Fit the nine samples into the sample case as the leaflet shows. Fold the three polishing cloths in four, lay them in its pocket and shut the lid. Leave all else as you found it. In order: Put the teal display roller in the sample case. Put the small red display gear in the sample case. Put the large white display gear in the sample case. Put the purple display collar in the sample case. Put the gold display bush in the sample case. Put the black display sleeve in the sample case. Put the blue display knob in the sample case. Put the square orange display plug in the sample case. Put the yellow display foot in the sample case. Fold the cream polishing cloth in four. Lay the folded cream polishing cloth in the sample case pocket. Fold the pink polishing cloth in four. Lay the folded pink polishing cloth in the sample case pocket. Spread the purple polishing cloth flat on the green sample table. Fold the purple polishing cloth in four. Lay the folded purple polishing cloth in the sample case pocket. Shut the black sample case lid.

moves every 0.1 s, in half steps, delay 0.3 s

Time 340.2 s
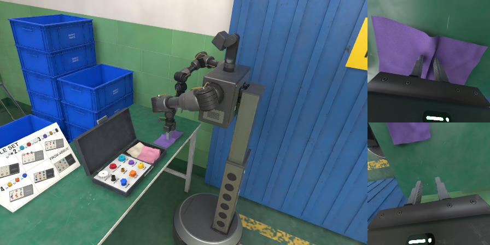C530 R507730695500600500407500537034e546628729 L491759642500600500548500588021e475664590

L502504499500500500493
hold
hold
hold
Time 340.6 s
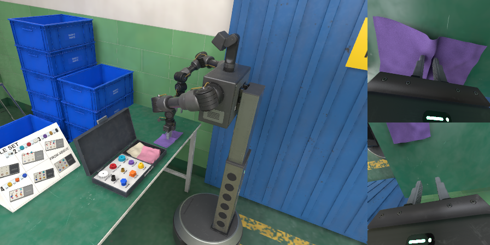C530 R507730695500600500407500537034e546628729 L491759642500600500548500588015e475664590

L499504498500500500495
hold
hold
hold
L499504498500500500497
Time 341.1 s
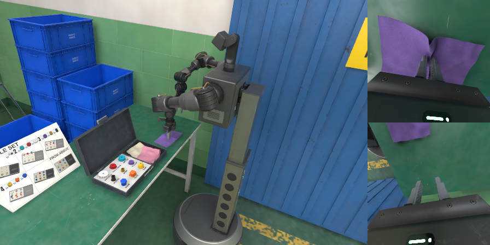C530 R507730695500600500407500537034e546628729 L491759642500600500548500588010e475664590

hold
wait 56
L499494498
L499480498
L500466500500500500495
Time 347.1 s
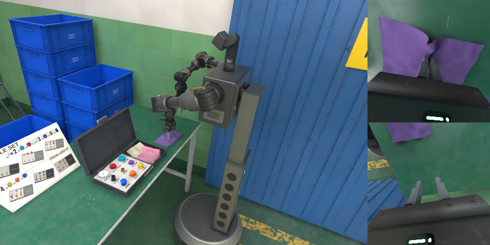C530 R507730695500600500407500537034e546628729 L491759642500600500548500588006e475664590

L500456500
L500452500
L500456500e484464504
L500472500e489470504
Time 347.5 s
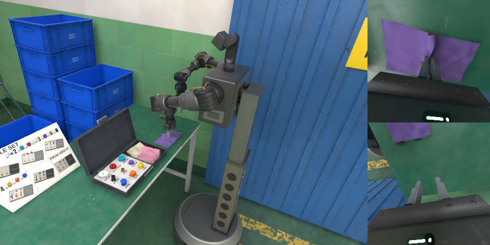C530 R507730695500600500407500537034e546628729 L491754642500600500548500588002e473660590

Le497486502
L502498499
hold
hold
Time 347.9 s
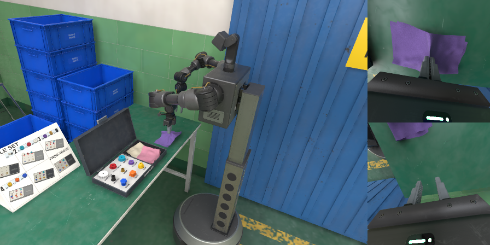C530 R507730695500600500407500537034e546628729 L491748642500600500548500588002e470655590

L500490500
L500482500e492478502
L500476500e491470505
L500476500e491470505
L500484500e495480503
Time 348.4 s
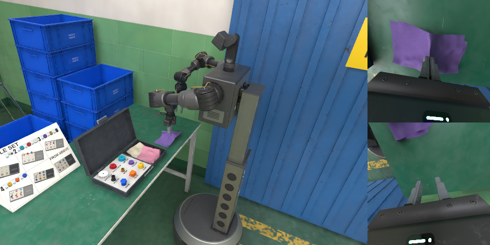C530 R507730695500600500407500537034e546628729 L491746642500600500548500588002e470654590

hold
hold
hold
L502518499
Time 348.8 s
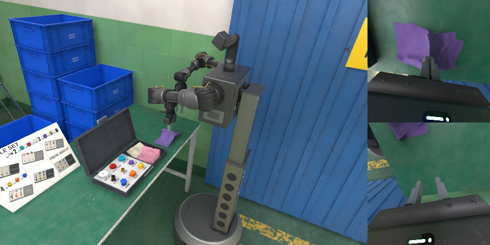C530 R507730695500600500407500537034e546628729 L491743642500600500548500588002e469650591

L502534499
L501544497
L497544499
L500546500
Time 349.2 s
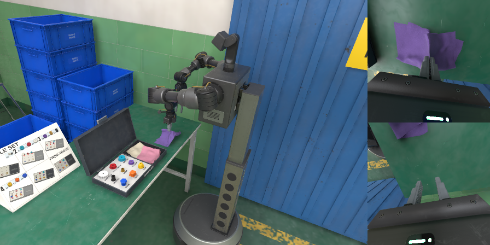C530 R507730695500600500407500537034e546628729 L491745642500600500548500588002e470652591

L500542500
L500532500
L499522498
L500516500
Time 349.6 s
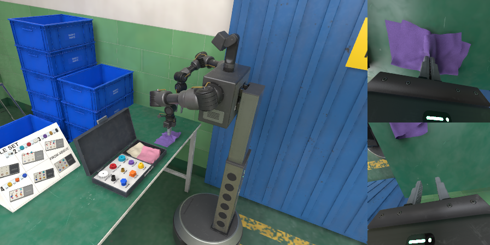C530 R507730695500600500407500537034e546628729 L491754642500600500548500588002e473657592

L502514499
hold
L500502500
hold
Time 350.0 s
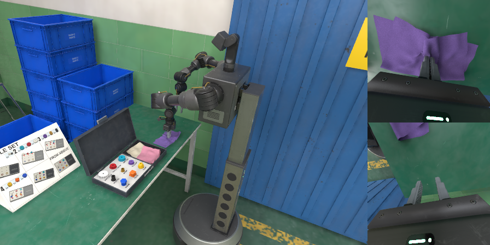C530 R507730695500600500407500537034e546628729 L491758642500600500548500588002e474660592

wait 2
R491510484494500501495 L500498500500500500514
R483520470489502504490 L500496500500500500519
R479526462487502505500e492522493 L500492500
R479526462488502507491e494524494 L500488500500500500513
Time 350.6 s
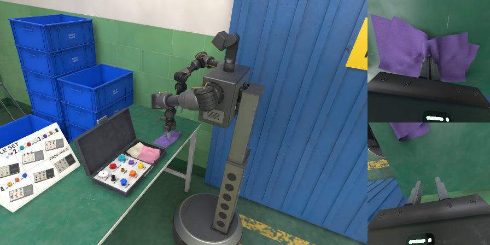C530 R507730695500600500407500537034e546628729 L491759642500600500548500588002e474660592

R478524460486502508500e494522494 L500482500
R479524459485504506495 L499476498
R479524462485504506500 L495470496
R478524460485504506496 L489468492500500500496
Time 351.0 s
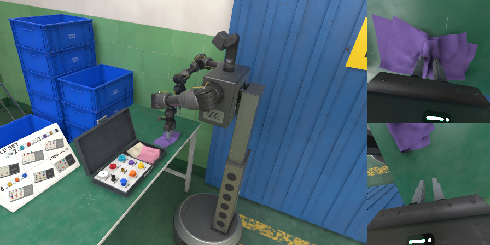C530 R503735688496599491407500538019e545633728 L491757642500600500548500588022e473658592

R479524462486502508500 L480474488503500498500
R479524462486502508497 L473482485507500496494
R479524462485502506500 L467494482510500494500
R478522460485504506495 L462502482512500493495
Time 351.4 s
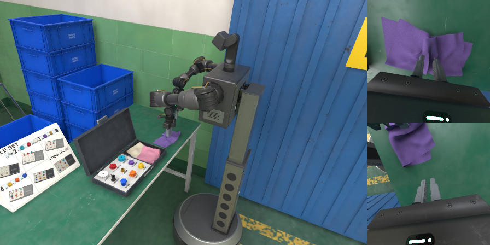C530 R499739681492598482408500540010e544637727 L490752641500600500548500588019e471655591

R479522462485504506500 L462506480516500491500
R479524462486502508500 L462506480516500491495
R478530460 L462508480516500491500
R474536457 L463510482514500492500
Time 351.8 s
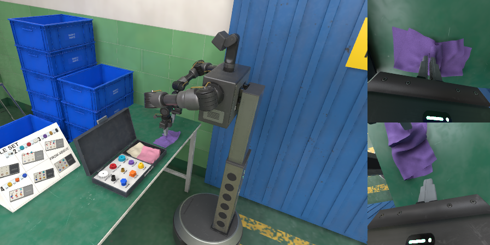C530 R494745672487595471409500542000e544645724 L483750638504600508548491587005e461655579

R474538457 L470520483
R476536461e469526465 L476530486503500498500
R486524476e477514476 L489524492
L496510497
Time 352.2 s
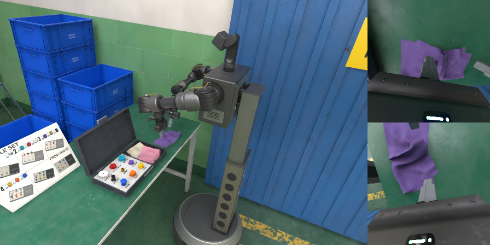C530 R489751664484593467409500542000e539653719 L475752634509598518547480586000e456657568

R500500500
hold
hold
R499508498498502501500 L500508500
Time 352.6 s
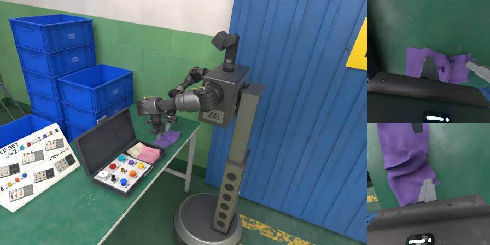C530 R487755660484593467409500542000e536654716 L473756632510598518547479586000e456658567

R500518500 L500516500
R503518501 L500518500
R500512500 L501514502
R499508498 L502510499
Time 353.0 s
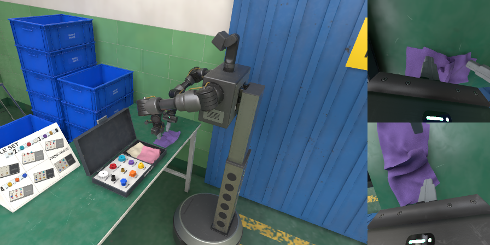C530 R487756659484593466410500543000e537656715 L473757632510598518547479586000e457659567

R500508500 L502510499
hold
hold
R503504505
